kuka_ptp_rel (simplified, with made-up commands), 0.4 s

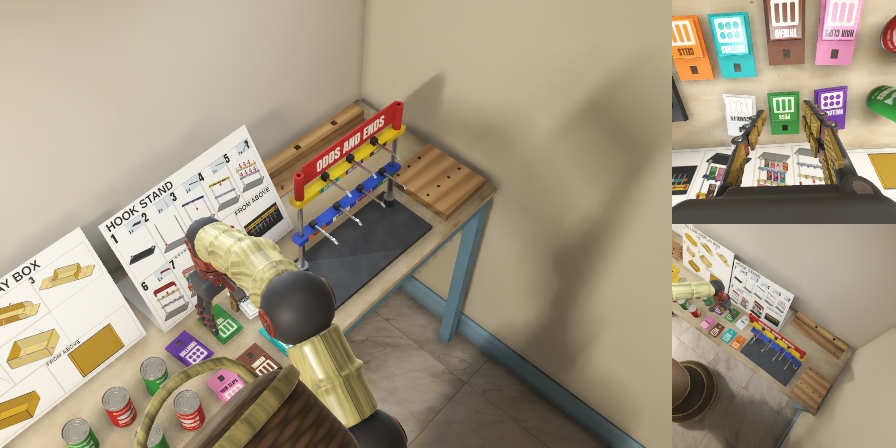R joints 0 19 27 81 0 52 -13, 655 1 68, 0 0 -100, -24 97 0, 59. Torso joints 59. Base. Camera -220 281 1481, 53 -35 -78, -54 -84 1

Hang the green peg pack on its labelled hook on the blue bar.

PTP_REL {A1 0.11, A2 1.42, A3 0.88, A4 -0.31, A5 0.47, A6 -2.18, A7 -0.91}
